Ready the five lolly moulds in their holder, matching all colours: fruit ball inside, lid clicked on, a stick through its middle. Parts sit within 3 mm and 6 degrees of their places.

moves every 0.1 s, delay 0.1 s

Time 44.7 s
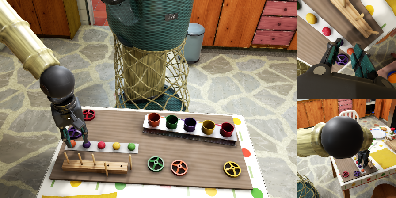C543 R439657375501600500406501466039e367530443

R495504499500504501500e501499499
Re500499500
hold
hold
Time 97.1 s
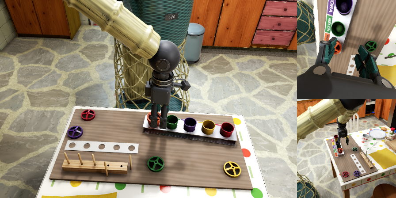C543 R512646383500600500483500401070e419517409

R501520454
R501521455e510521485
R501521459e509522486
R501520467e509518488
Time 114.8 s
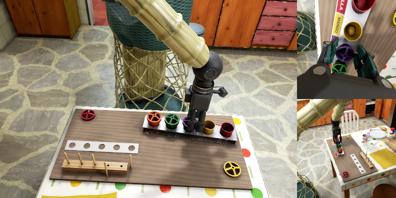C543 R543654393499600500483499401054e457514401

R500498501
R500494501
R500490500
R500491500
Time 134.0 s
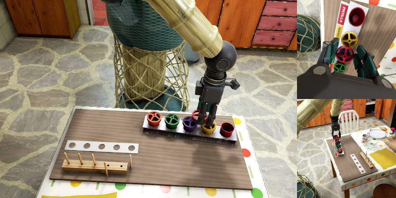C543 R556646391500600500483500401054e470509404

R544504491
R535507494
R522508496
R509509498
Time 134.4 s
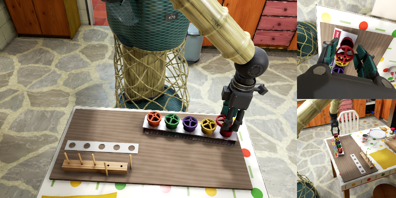C543 R574648387500600500483500401054e483514402

R502506499
hold
hold
hold
hold
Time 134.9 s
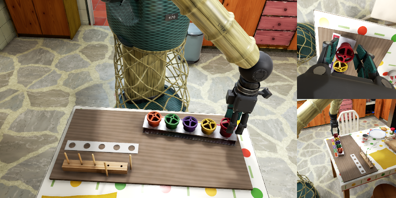C543 R575650387500600500483500401054e484515402

hold
R500500500
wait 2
R501504500500500500490
R501507500
R501508500
R501506500
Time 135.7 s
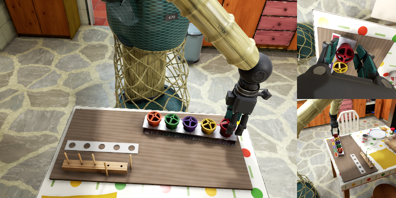C543 R576652387500600500483500401054e485517401

R500505500e500506497
R500505500e500505497
R500505500
R500506500
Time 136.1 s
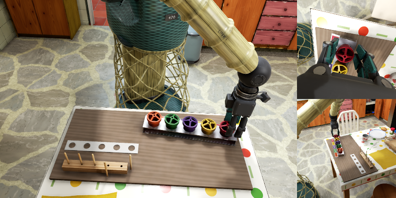C543 R576654387500600500483500401054e486518401

R500507500
R500507500
hold
hold
hold
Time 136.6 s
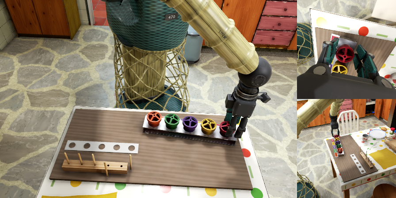C543 R576655387500600500483500401054e486518400

R499503500
R499498500
R500494500
R500490500
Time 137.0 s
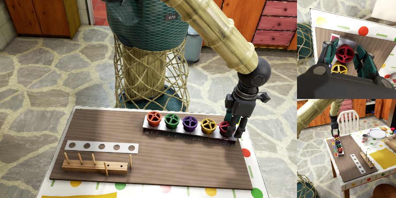C543 R576654387500600500483500401054e485517401

R500491500
R500495500
R500498500
hold
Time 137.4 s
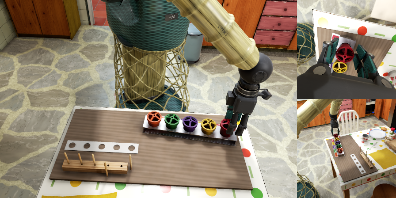C543 R576651386500600500483500401054e485516402

hold
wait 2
R501503501
R501505501
R500507500
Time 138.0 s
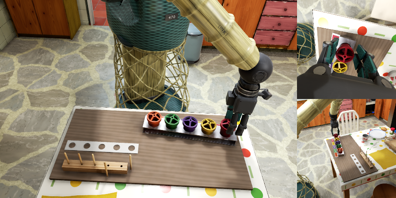C543 R576652387500600500483500401054e485516401

R500507500
R500505500
R500503500e499505497
Re498504497
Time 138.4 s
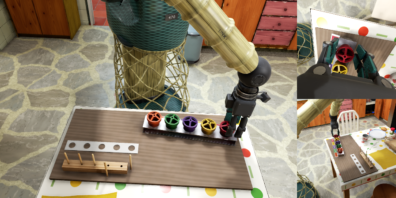C543 R576654387500600500483500401054e486518401

hold
hold
hold
R500501500501500500511
hold
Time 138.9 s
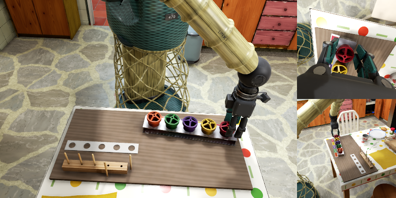C543 R576655387500600500483500401054e485519400

hold
hold
hold
hold
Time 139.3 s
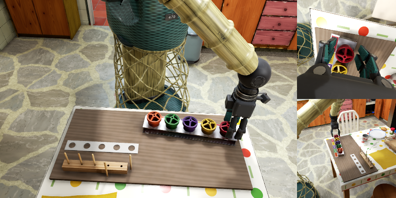C543 R576655387500600500483500401065e485519400

R500491500
R497482499
R487475496
R476473491
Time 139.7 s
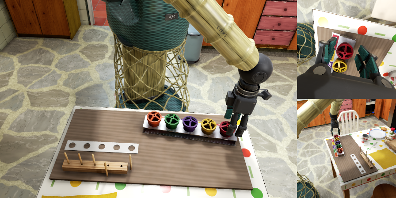C543 R573648386500600500483500401065e481515402

R464481485e461489502
R454492481500500500460e456496500
R450497479500500501460e454499500
R450497480500500501460e455499501
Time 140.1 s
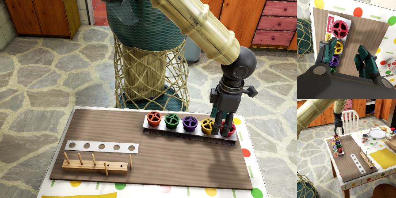C543 R554643378500600500483500401044e462512402

R451497480500500500477e455500502
R451496480e455501504
R451496480e456502506
R451497480e457504507
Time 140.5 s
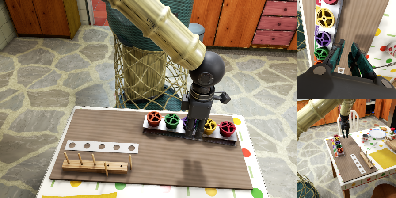C543 R532641370501600500483501401021e441512404

R451497480e458505508
R451497480e459505509
R451498480499500501500e462507509
R451499480e462508510
